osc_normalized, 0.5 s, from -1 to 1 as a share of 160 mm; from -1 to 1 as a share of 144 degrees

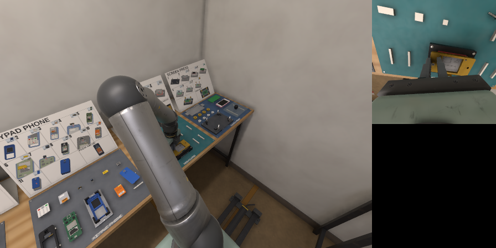R 429 -217 47, 0 0 -100, 25 -97 0, 14. Base. Camera -6 93 706, 54 -51 -67, -69 -72 0

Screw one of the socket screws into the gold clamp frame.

[-0.038, 0.014, -0.004, 0.000, 0.000, 0.426, 0.76, 0.000, 0.000, 0.000]
